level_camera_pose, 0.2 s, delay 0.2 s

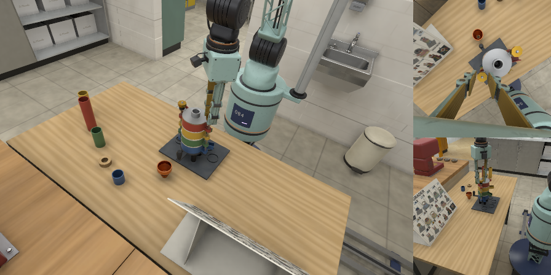R 73 505 632, 0 100 0, -21 0 98, 38. Base. Camera 774, 8 70 71, 99 -11 0
R518626408500600500479500598038 B500500500

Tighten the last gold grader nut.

R518626408500600500425500566038
